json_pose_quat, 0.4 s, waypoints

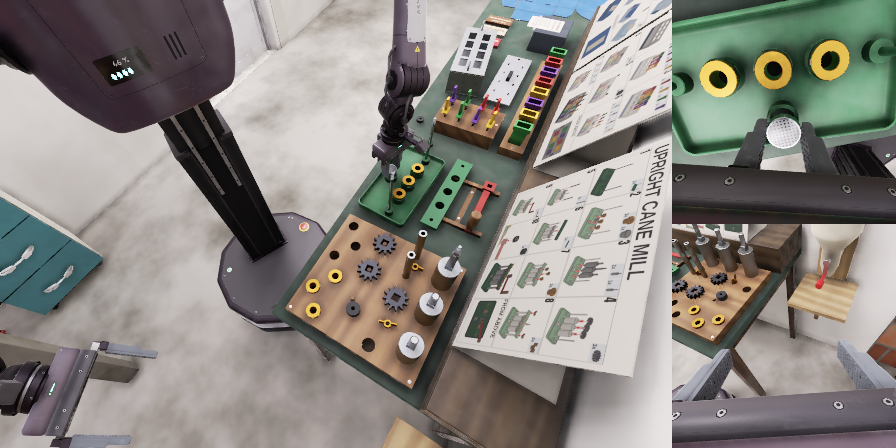R 462 -283 214, 47 67 -57, 82 -57 0, 110. L 210 423 32, 1 0 -100, 14 -99 0, 34. Base. Camera 680 18 766, -47 20 -86, 53 84 -9
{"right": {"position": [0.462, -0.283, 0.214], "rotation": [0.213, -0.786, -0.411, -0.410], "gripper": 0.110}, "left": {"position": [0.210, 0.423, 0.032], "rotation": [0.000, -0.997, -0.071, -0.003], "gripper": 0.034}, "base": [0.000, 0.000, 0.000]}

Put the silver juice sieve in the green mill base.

{"left": {"position": [0.212, 0.425, 0.024], "rotation": [0.001, -0.998, -0.067, -0.008], "gripper": 0.025}}
